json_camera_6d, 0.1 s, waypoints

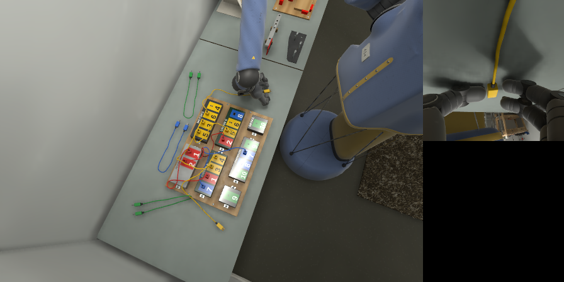R 279 -256 1280, 59 -3 81, -22 -97 12, 23, tips 0 -23 158, 15 23 159, -15 22 160. Base. Camera 2005, -5 -32 -95
{"arm": {"position": [0.279, -0.256, 1.280], "rotation": [-0.779, 0.253, 0.574, -0.225, -0.967, 0.122], "gripper": 0.023, "thumb": [0.000, -0.023, 0.158], "index": [0.015, 0.023, 0.159], "middle": [-0.015, 0.022, 0.160]}, "base": [0.000, 0.000, 0.000]}

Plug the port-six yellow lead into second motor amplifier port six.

{"arm": {"position": [0.277, -0.255, 1.280], "rotation": [-0.782, 0.264, 0.565, -0.232, -0.964, 0.129], "gripper": 0.015, "thumb": [0.000, -0.019, 0.159], "index": [0.015, 0.020, 0.161], "middle": [-0.015, 0.017, 0.160]}, "base": [0.000, 0.000, -0.001]}
